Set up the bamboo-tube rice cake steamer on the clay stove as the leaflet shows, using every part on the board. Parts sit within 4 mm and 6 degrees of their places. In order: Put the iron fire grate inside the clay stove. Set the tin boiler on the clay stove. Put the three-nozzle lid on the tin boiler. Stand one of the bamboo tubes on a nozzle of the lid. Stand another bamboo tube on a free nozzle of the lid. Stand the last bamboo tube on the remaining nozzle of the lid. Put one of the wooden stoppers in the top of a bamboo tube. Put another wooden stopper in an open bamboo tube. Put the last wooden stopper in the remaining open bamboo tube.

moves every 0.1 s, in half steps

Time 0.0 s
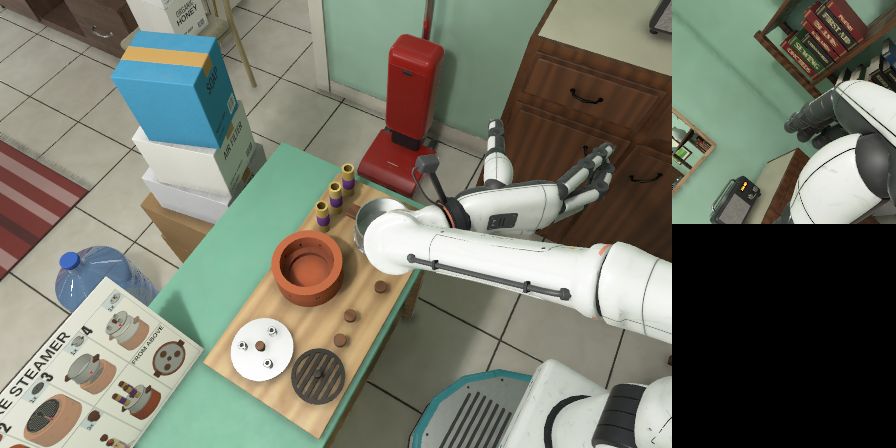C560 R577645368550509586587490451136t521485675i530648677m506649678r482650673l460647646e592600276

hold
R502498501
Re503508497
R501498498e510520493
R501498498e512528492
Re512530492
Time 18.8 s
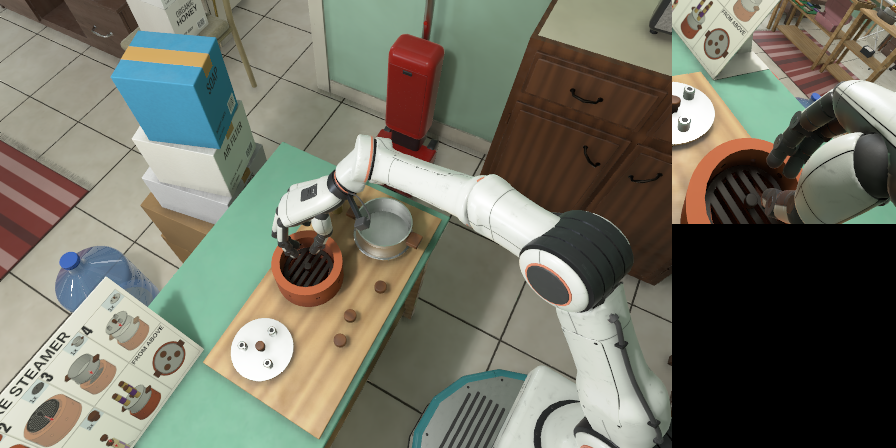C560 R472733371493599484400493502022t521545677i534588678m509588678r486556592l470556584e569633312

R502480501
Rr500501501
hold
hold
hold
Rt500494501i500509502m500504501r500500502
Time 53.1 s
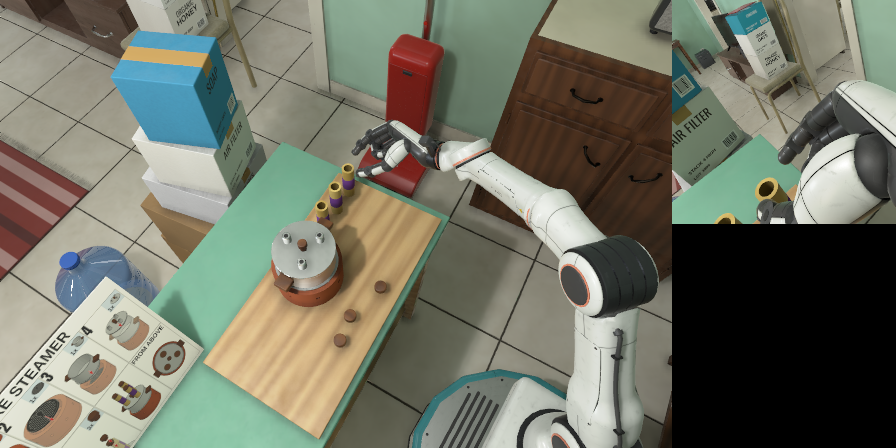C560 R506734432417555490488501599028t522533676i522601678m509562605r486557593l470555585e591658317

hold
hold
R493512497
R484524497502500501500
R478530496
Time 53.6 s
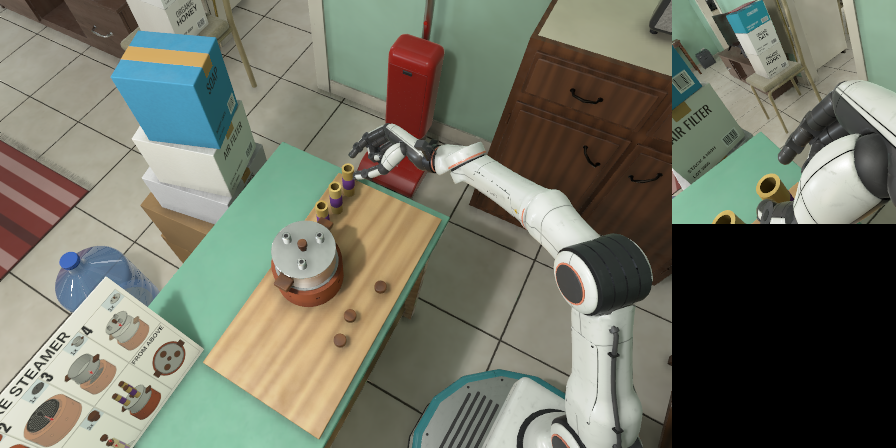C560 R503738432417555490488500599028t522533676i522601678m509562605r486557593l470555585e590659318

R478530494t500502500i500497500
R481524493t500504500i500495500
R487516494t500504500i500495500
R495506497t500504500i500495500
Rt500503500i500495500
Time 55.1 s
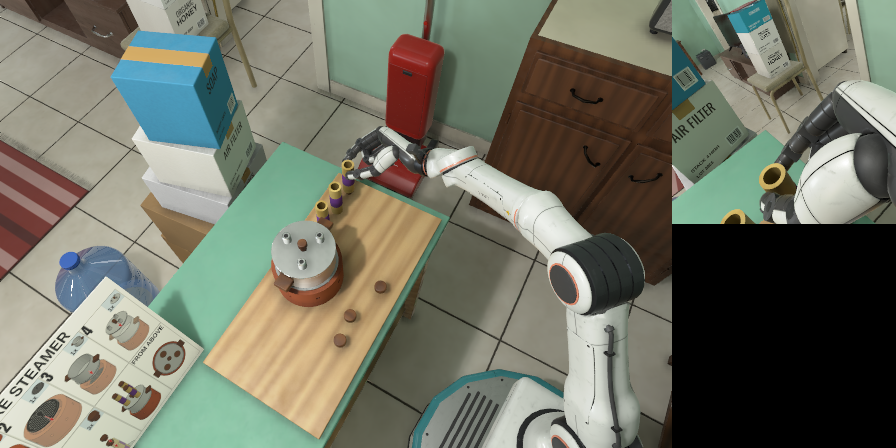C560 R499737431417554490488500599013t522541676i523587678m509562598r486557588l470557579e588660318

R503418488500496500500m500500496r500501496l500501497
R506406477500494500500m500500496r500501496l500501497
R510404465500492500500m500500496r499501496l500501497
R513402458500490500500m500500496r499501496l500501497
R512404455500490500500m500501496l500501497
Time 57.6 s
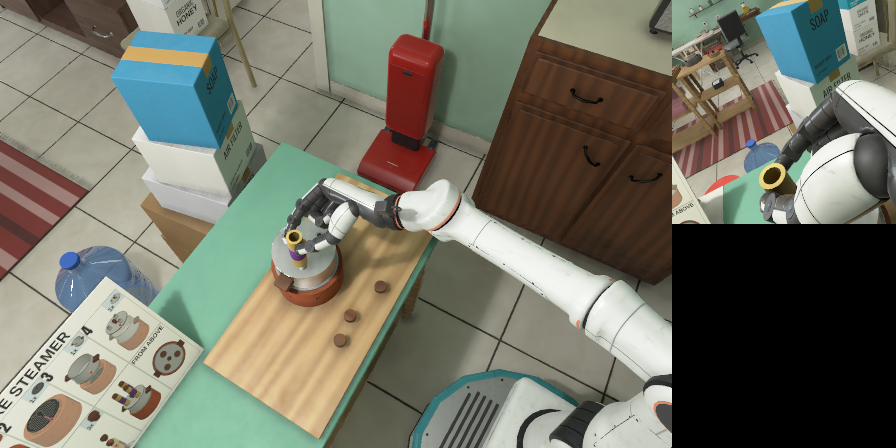C560 R473698358424554464458501591014t522541676i523587678m510564589r486560580l469559573e600642273

hold
hold
R504498502
hold
R504500502
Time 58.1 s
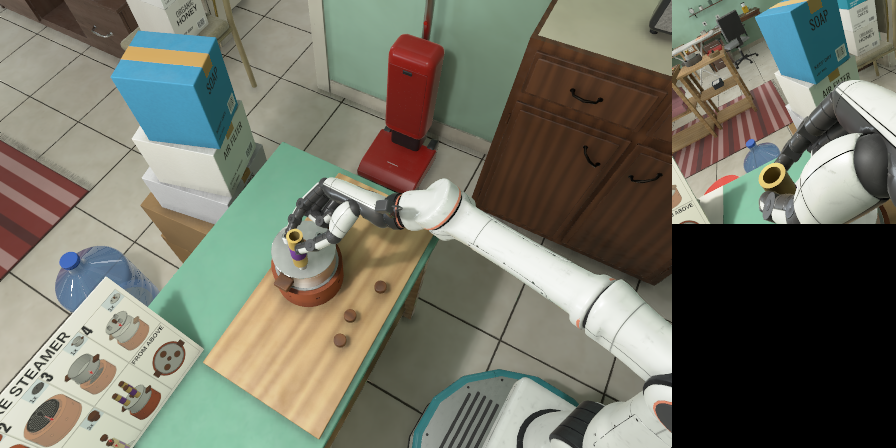C560 R474698359424554464458501591014t523541676i523588678m510564589r485561579l469559572e600642273

hold
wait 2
R500500500
R499504502
R501506503
R501508503
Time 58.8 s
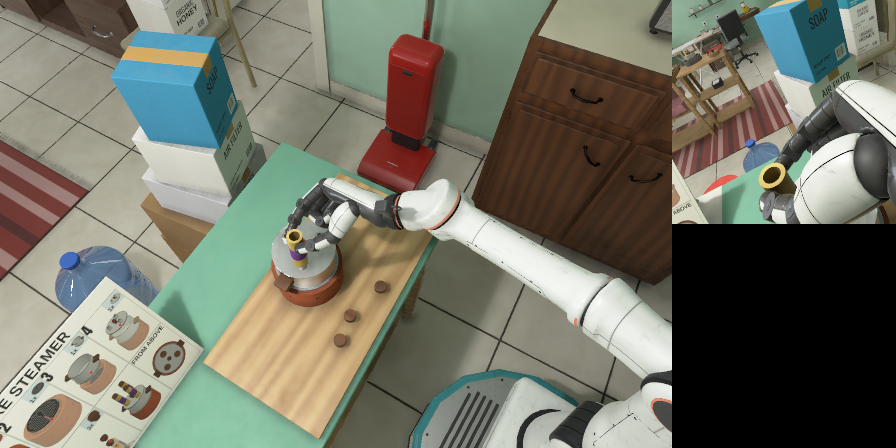C560 R473699359424554464458501591014t523541676i523588678m510564589r485561579l469559572e599642274

R502508501
R503510499
R503510499
R501510498
R501508498
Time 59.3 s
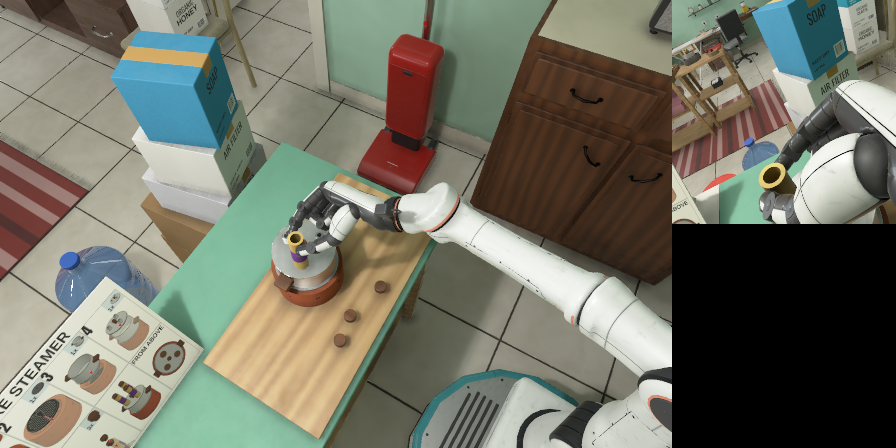C560 R473702359424554464458501591014t523541676i523588678m510564589r485561579l469559572e599642275

R503508499
R502508501
R502508501
R501510498
R501508498
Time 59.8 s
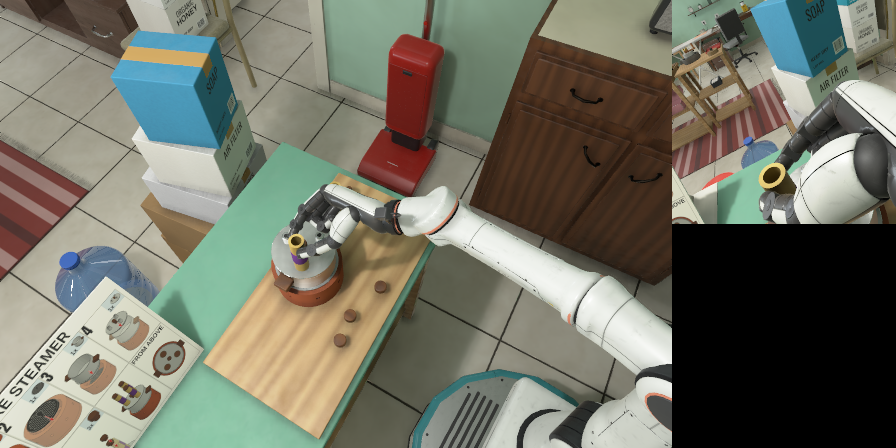C560 R473705359424554464458501591014t523541676i523588678m510564589r485561579l469559572e598642276

R501506498
hold
R503500499
hold
hold
Rt501509498i501491498
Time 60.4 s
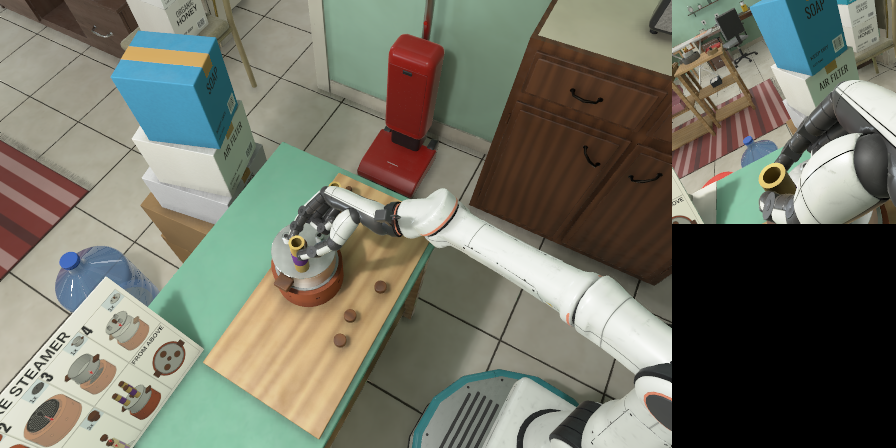C560 R473706359424554464458501591014t523541676i523588678m510564589r485561579l469559572e598642276

R502500501t499500500i500499500l500500501
Rt500499500i500501500l500500501
Rt500498500i500501500l501500500
R501500498t500498500i500502500l501500500
Rt500498500i500502500
Rt500492500i500510500m500497504r500498505l501498503
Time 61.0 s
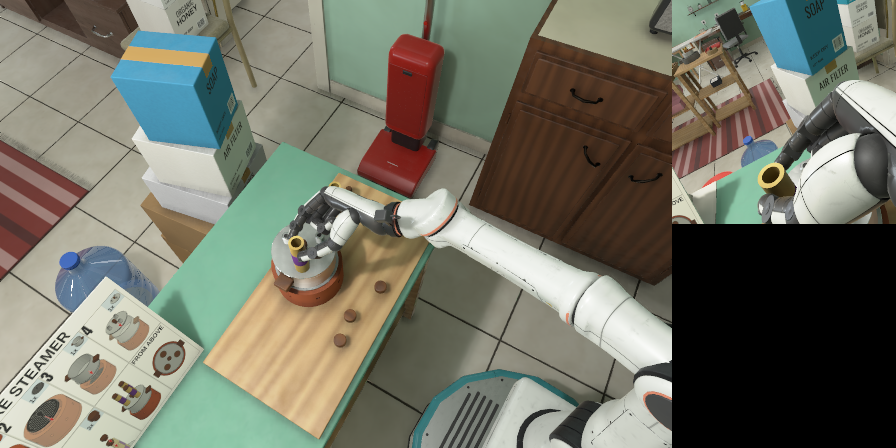C560 R473706359424554464458501591019t522538676i523591678m510564589r485561579l469559573e598642276

Rt499493500i499510500m500499505l500499505
Rt499496500m499497511r500498510l501498507
R504496500t499500500m499499510r500499507l501499503
R515484507m499500509r500500505l501500502
R526474514m500500503r500500503l500500502
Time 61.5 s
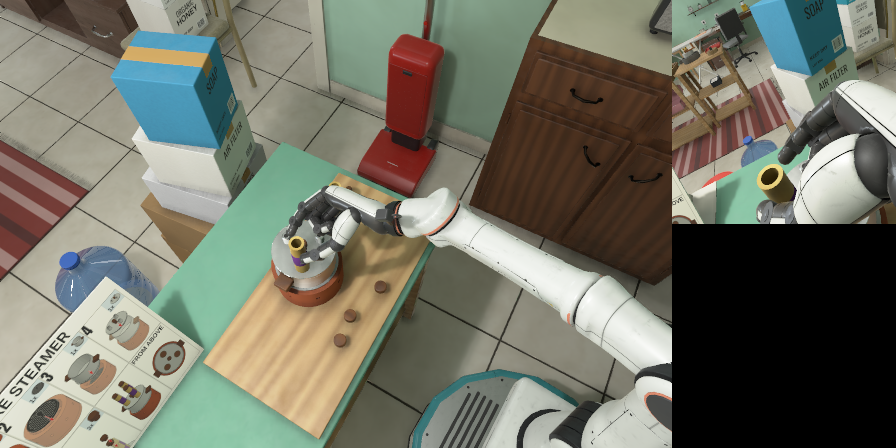C560 R474705360424554464458501591028t521532677i522601679m509561602r485558590l469557579e598642275

R537474530m500501503r500500503
R541486545500502500500l500500502
R540508567500504500500r500499502l501500502
R538528579500506500500
R534542584500508500500
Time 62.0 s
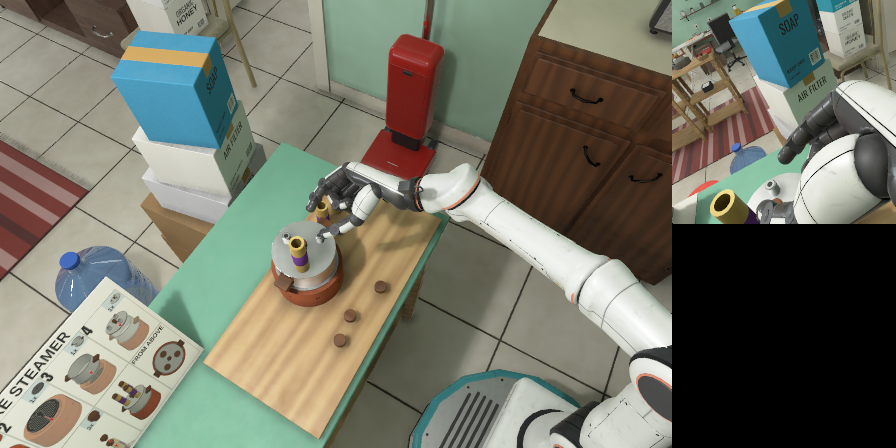C560 R485704375423554467460501592028t521532677i522601679m509562605r486557593l469557583e597643280

R531546585500510500500l501499501
R531546585500512500500
R530546582502512501500
R530546584502512501500l500499501
R531548585500512500500
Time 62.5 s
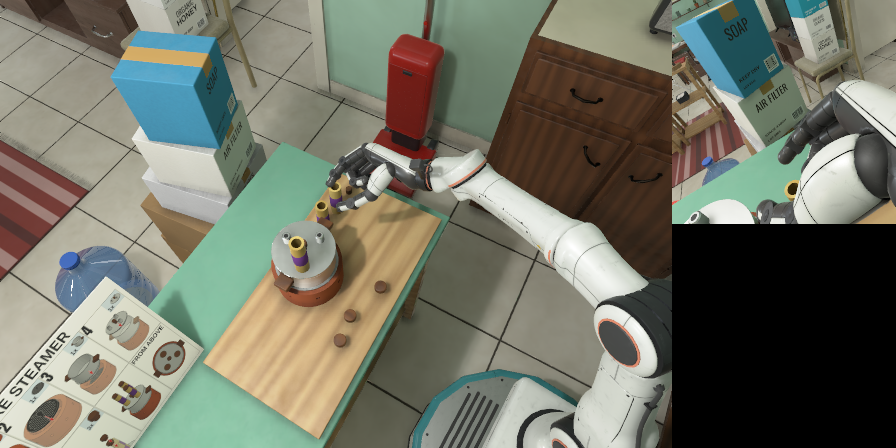C560 R493717399420554473469501595028t521532677i522601679m509562605r486557594l470556584e593647296

R529548581500512500500
R524548577502512501500
R518546566502510501500
R510542551502508501500
R495534524
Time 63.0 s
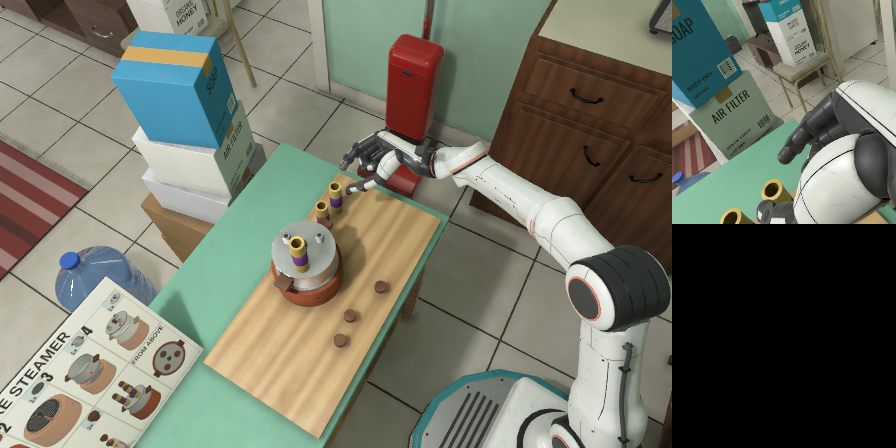C560 R499730418419554479475501597028t521532677i522601679m509562605r486557594l469555585e590655312

R488526503501504498500
R489512495
hold
hold
hold
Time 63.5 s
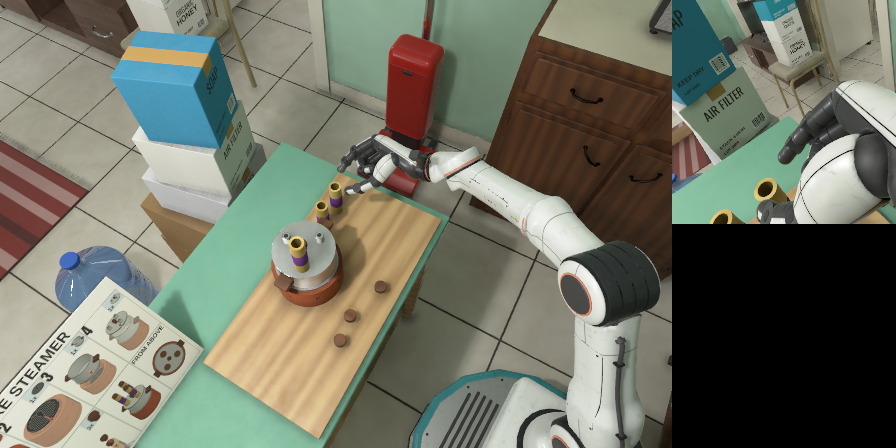C560 R497734419419555480477501597028t521532677i522601679m509562605r486557594l469555585e589656313

hold
hold
R499498497
R500496496
hold
hold
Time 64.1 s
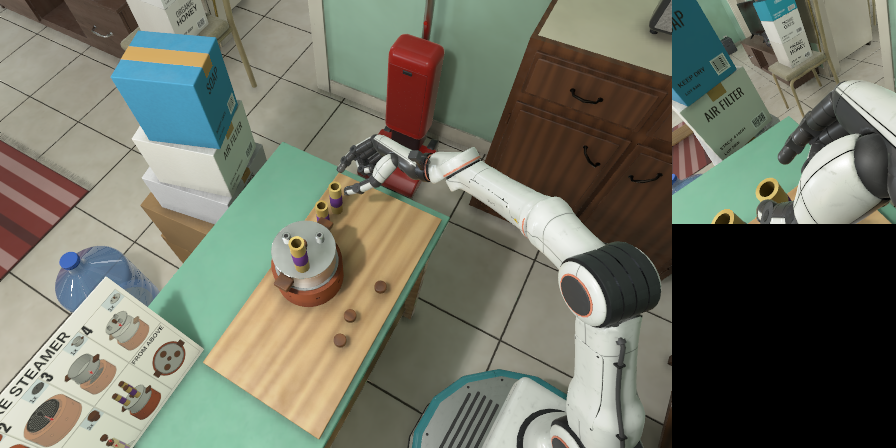C560 R497734419419555481477501597028t521532677i522601679m509562605r486557594l469555585e589656313

hold
R491512496
R482526496
R478532494501500503500
R478528494t500503500i500496499
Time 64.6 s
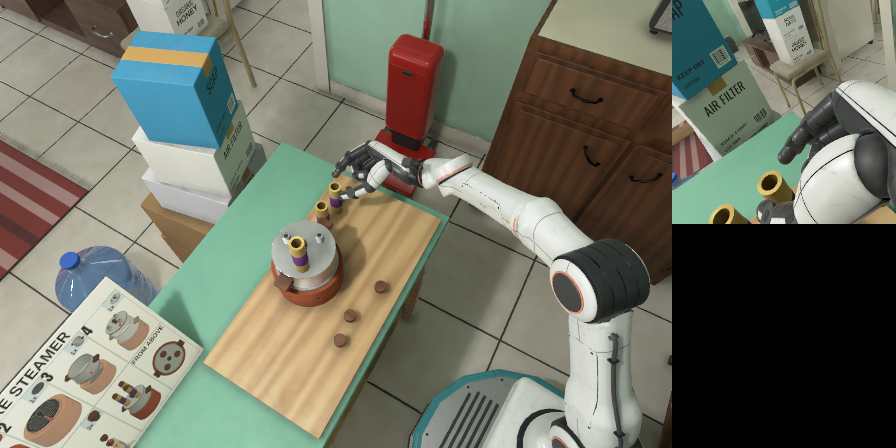C560 R493740418418554481477500597028t521532677i522601678m509562605r486557594l469555585e587657315

R484524492t500505500i500493499
R487516494i500494500
R495508496t500504500
Rt500504500i500496500
Rt500504500i500495500
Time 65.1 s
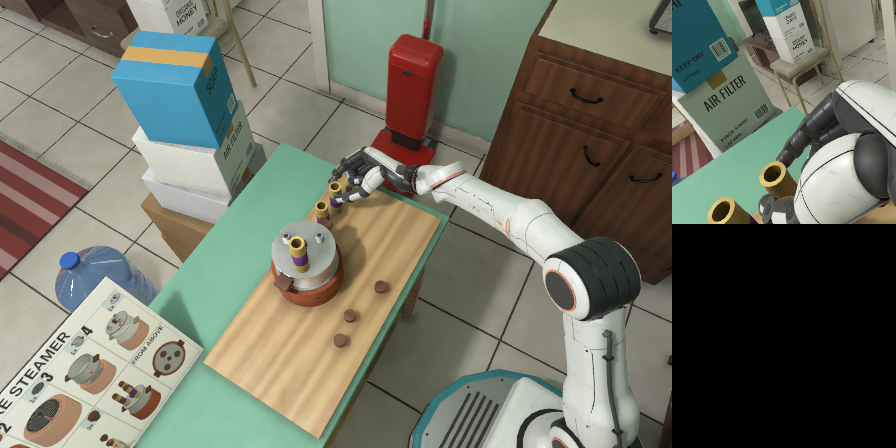C560 R491743418418554481477500597017t522539677i522594678m509562605r486557594l469555585e585659316

Rt500504500i500495500
Rt500504500i500495500
Rt499500500i499499500
Rt500506498i500493498m500500499r500500499l501501499
Rt501513497i502486496m500500495r500500496l501501496
R501494498t502519495i503481494
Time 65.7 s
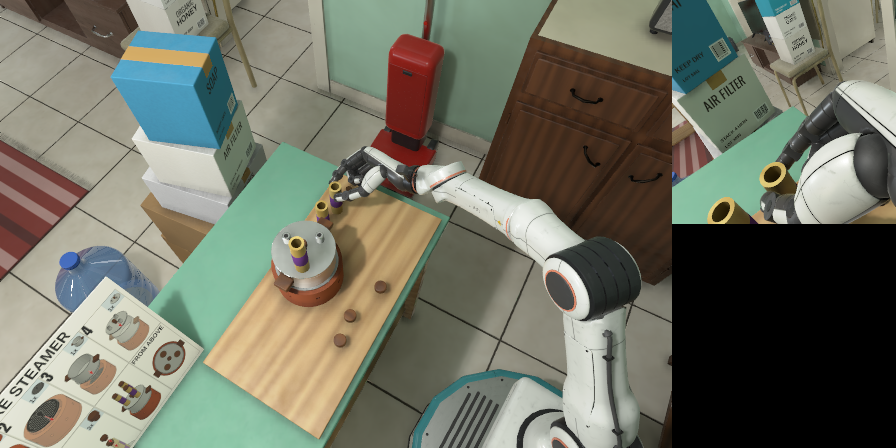C560 R491743418418554481477500597013t521542676i522589678m509562603r486557592l470556583e585659316

R501476498m500500495r500500496l501501496
R501454498t502519495i503481494m500500496r500500496l501501496
R503428495501496498500m500500496r500501496
R503410488501490498500m500500496r500501496l500501497
R506398477500484500500m500500496r500501496l500501497
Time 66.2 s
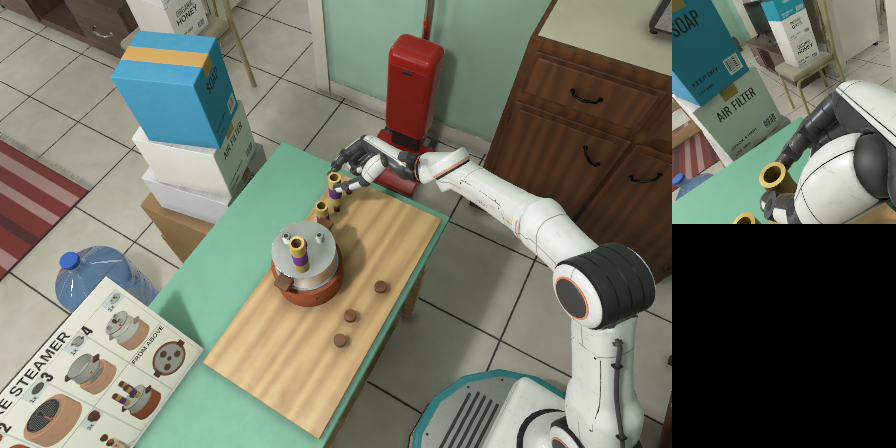C560 R491729417419554479474500597012t521542676i523588678m509562596r486557586l470557577e587655312

R508396464500480500500m500500496r500501496l500501497
R508398458500478500500m500500496r500501496l500501497
R505400452500476500500m500501496r500501497
R491408443500474500500
R473418435500474500500m500501498r499502499l500501499
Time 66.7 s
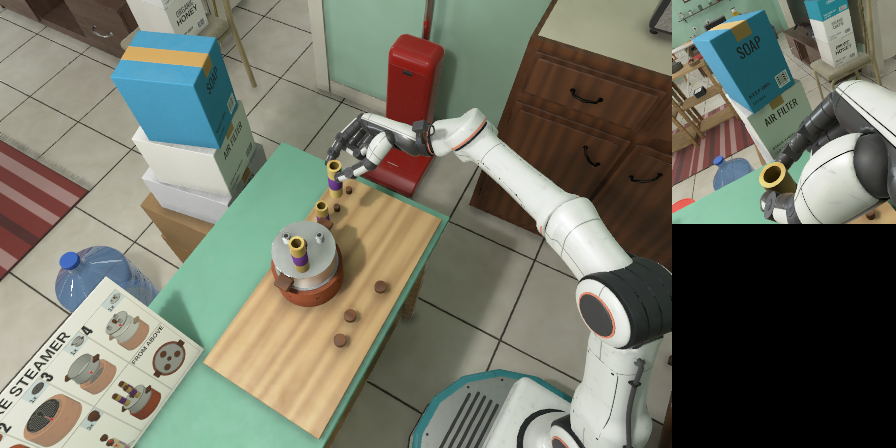C560 R492703404425555464456500590012t521542676i522589678m509563590r486559581l469559573e591650304

R450440426497474501500
R432462423497474501500
R423482427500476500500r500502499
R420492430500478500500
R425502437499482502500
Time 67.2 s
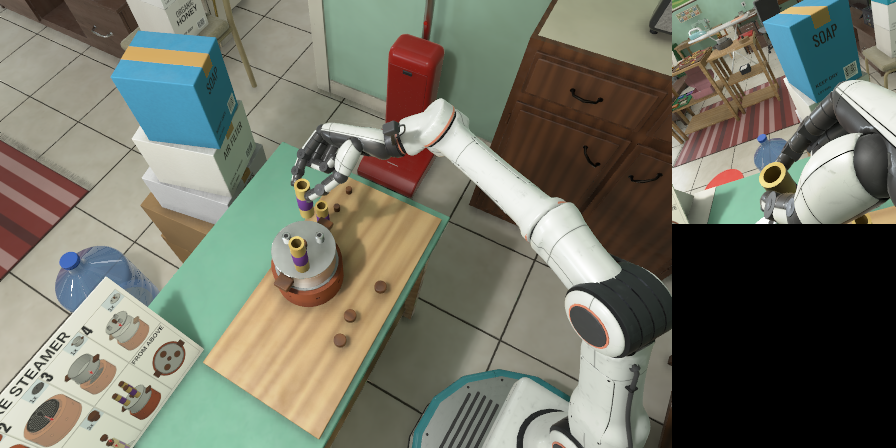C560 R474694384435555448438501578013t521542676i522589678m509564589r486561579l469560572e586651302

R436506444499486502500
R458512463499490502500
R481518480
R494514493
hold
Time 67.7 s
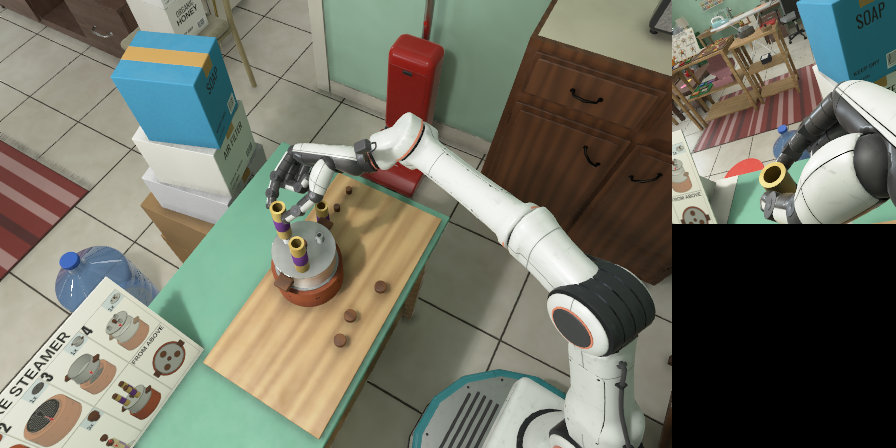C560 R464698375439555443432501573013t521542676i522589678m509564589r486561579l469560572e582652303

R501498498
hold
hold
R504502500
R506506501
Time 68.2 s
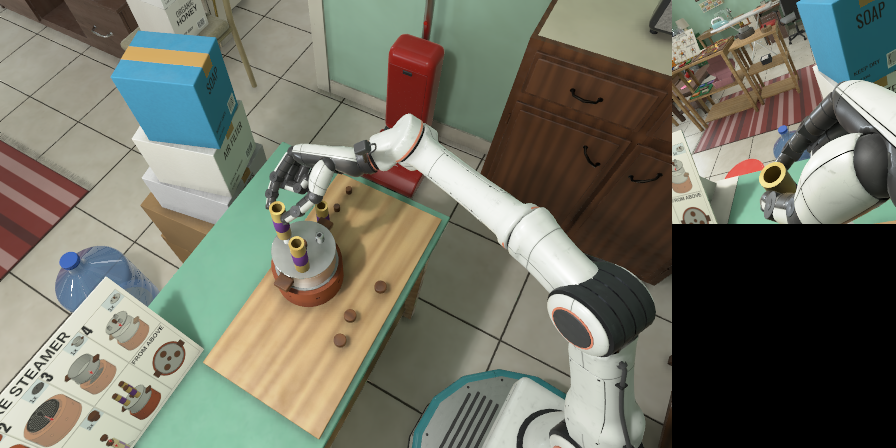C560 R464698375439554443432501573013t521542676i522589678m509564589r486561579l469560572e582652303

R504508500
R503508499
R501510498
R503510499
R503510499
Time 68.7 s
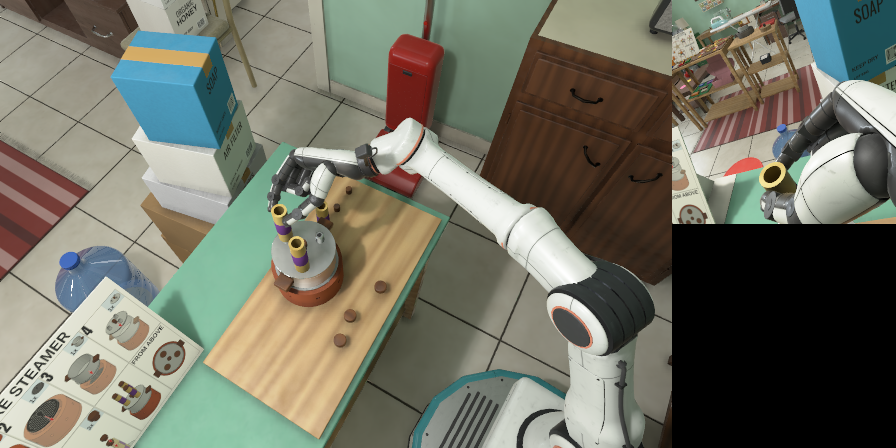C560 R464701375439554443432500573013t521542676i522589678m509564589r486561579l469560572e582652303

R503508499
R501508498
R501508498
R501510498
R501510498t503519495i502482495
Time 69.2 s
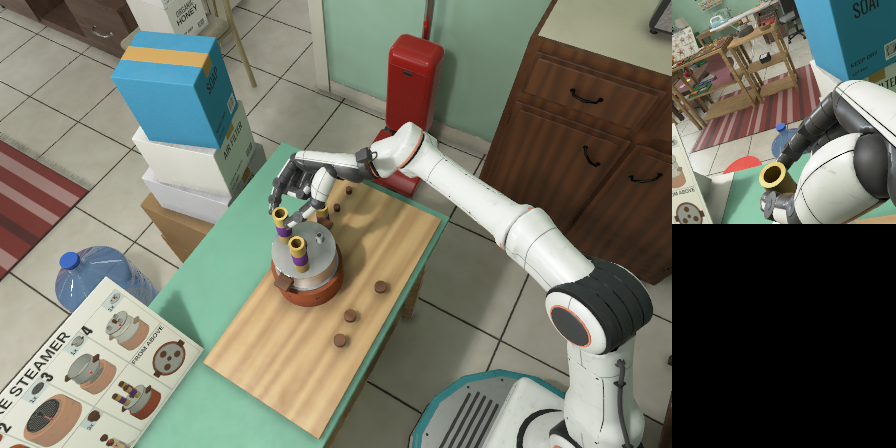C560 R464704375439554443432500573013t521542676i522589678m509564589r486561579l469560572e582653304

R501508498
R503508499
hold
hold
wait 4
R503498499
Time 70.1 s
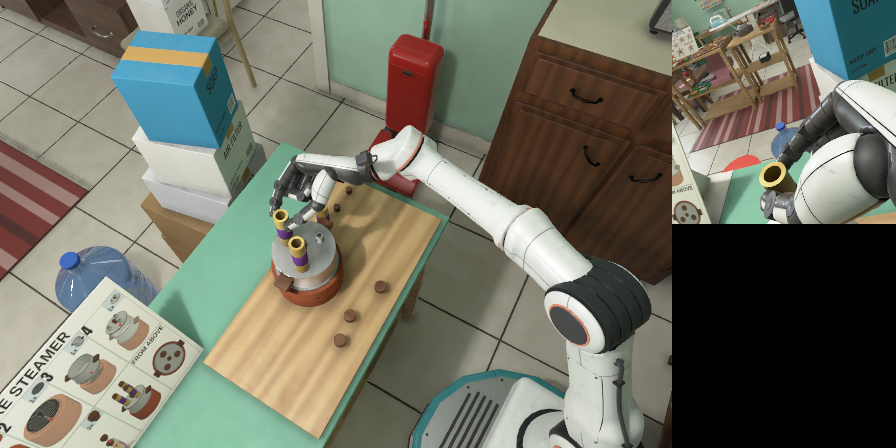C560 R464706376438554443432500573012t522543677i522589678m509564589r486561579l469560572e582653304

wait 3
R503500497t501509498i501491498
Rt499500500i500499500
R501500498t500499500i500501500
Rt500498500i500501500
R501500498t500498500i500502500
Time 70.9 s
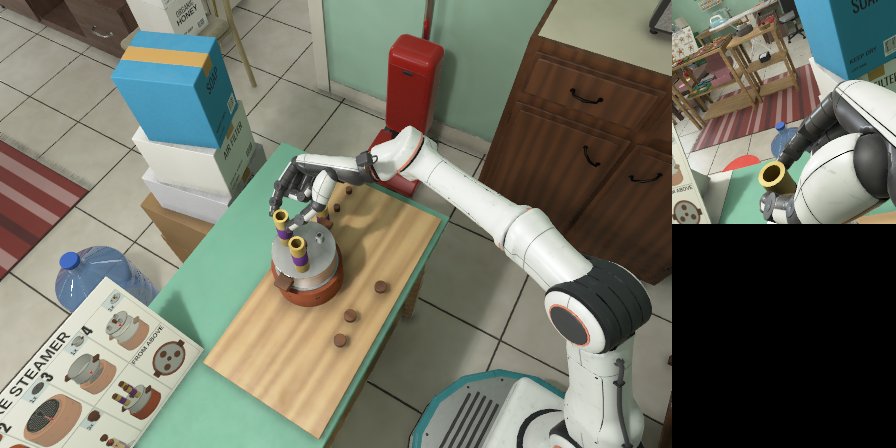C560 R464706375439554443432500573016t522541677i522591679m509564589r486561579l469560572e582653304

Rt500498500i500502500
R503498499t500493500i500509499m500499506r500497504l501497503
Rt500493500r500496505l500498504
Rm500499511r500497510l501497508
R504494502m499499510l501499505
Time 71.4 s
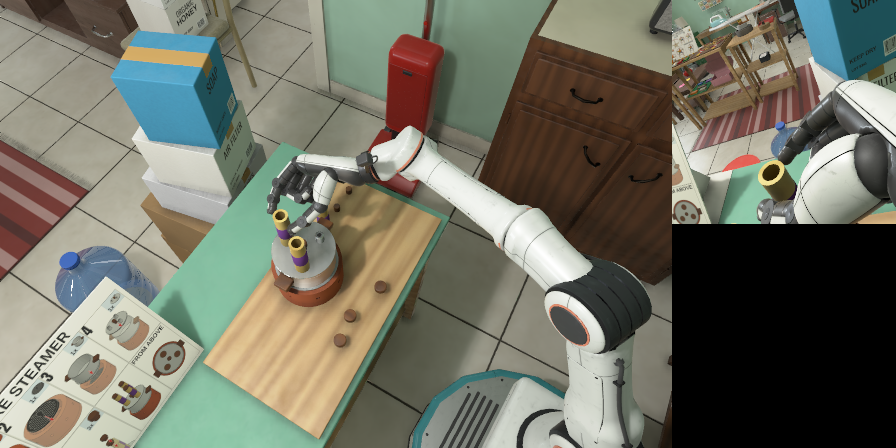C560 R465706375439554443432500573027t521533677i522600678m509562599r486557588l469556579e582653304

R511484509r500499505
R522474519r500500503l501500502
R535478534m500500502r500500503l500500502
R543494546500502500500r500500503l500500502
R548524557500508500500m500501502r500500502l500500503
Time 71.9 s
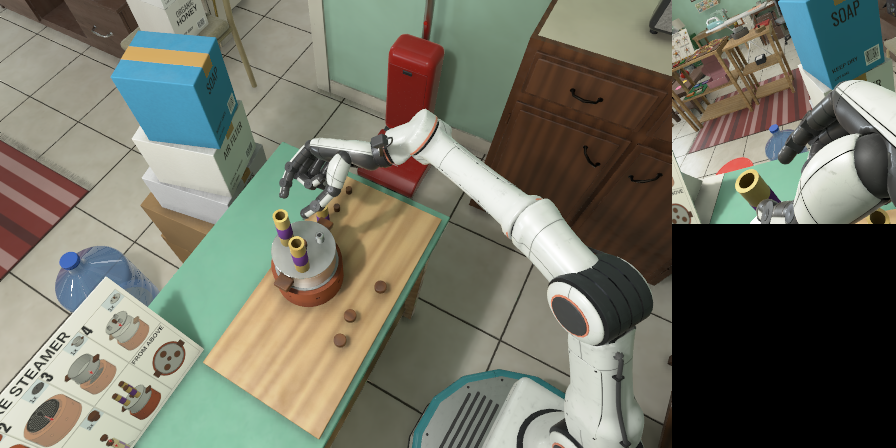C560 R473703384438555444433500575027t521533677i522601678m509561604r486557593l469556582e583654307

R551548561500512500500
R551564561500514500500
R548568559500514500500l501499501
R548570559500514500500
R545570556500514500500
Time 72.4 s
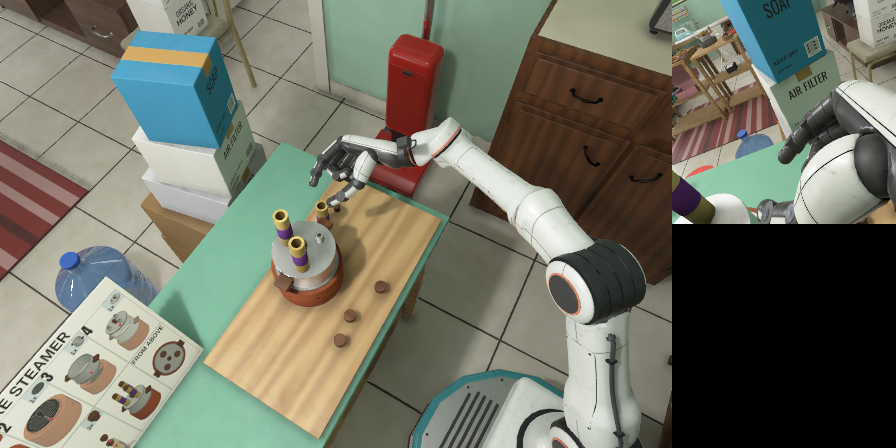C560 R486721402431554452443501582028t521532677i522601678m509562605r486557594l470555585e586657315

R535564545500512500500
R523558532500510500500
R504544511
R491532496503504499500
R491514491
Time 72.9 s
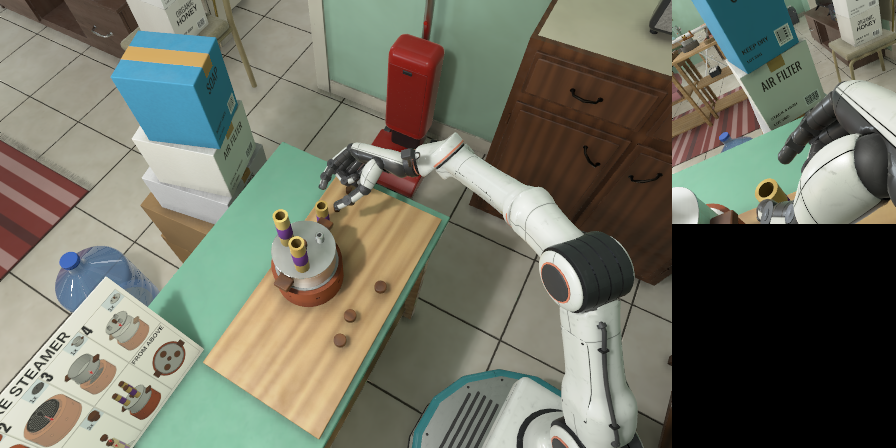C560 R488734407428554456448500585028t521532677i522601678m509562605r486557594l470555585e585661320

hold
hold
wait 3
R499498497
hold
hold
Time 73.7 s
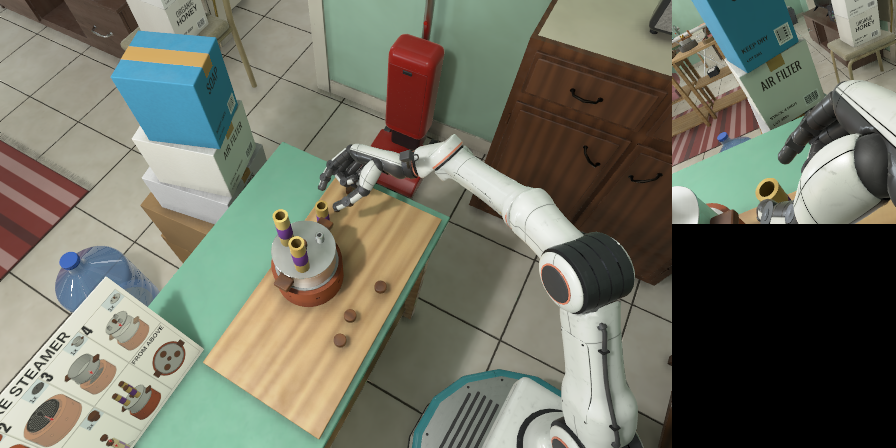C560 R488734407428555457448500586028t521532677i522601678m509562605r486557594l470555585e585661320

R499498497
R492510494
R485522489
R483530485
R483528485t500503500i499498500
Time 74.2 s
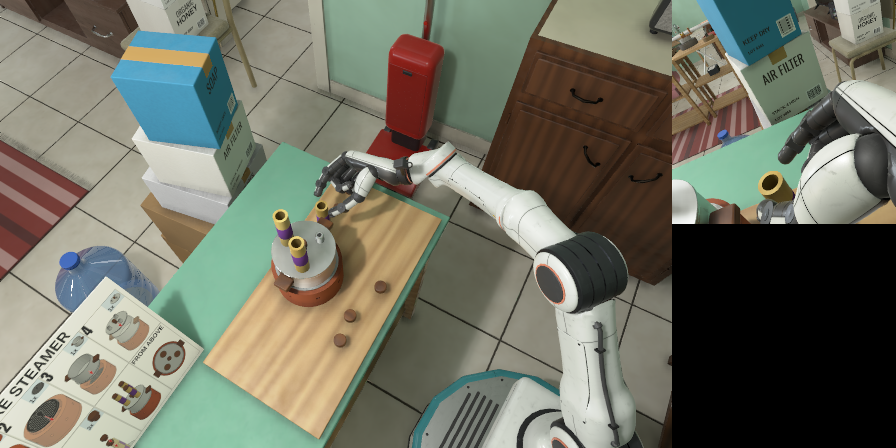C560 R484739405428555457448500586028t521533677i522601678m509562605r486557594l470555585e584662320

R485524489t500505500i499496500
R491516491t500505500
R496508494t500505500i500495500
Rt500504500i500495500
Rt500504500i500495500
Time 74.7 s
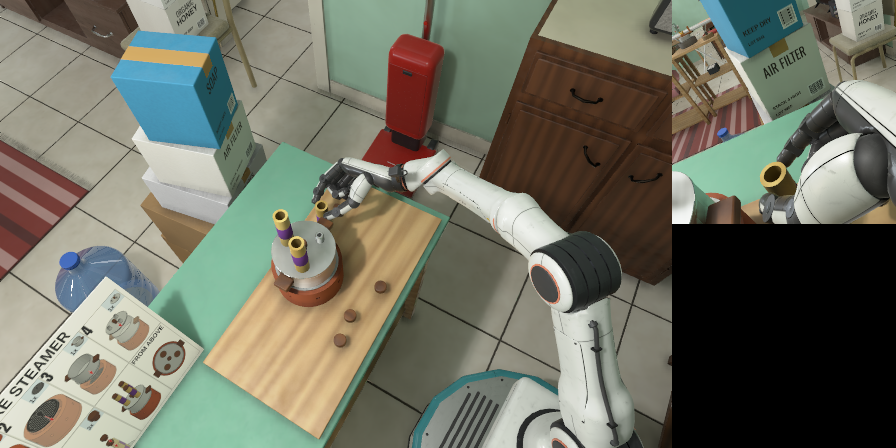C560 R482743404428555457448500586017t522540677i522595678m509562605r486557594l470555585e582663321

Rt500504500i500495500
Rt500504500i500495500
Rt499500500i500494500
Rt500506498i501493498m500500499r500500499l500500499
Rt501513496i502488496m500499495r500500496l501500496
